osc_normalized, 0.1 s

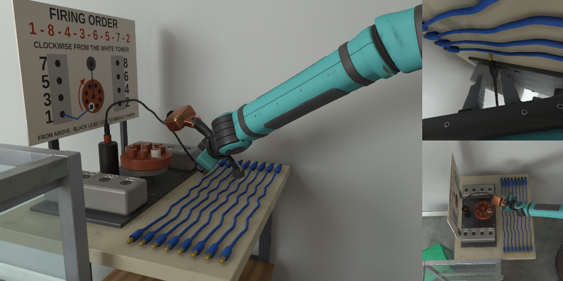R 641 -581 854, 34 -76 -55, 56 63 -54, 26. Camera 571 387 1142, 5 -97 -22, -100 -5 0

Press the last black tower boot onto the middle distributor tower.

[0.000, 0.000, 0.000, 0.000, 0.000, 0.000, 0.52]
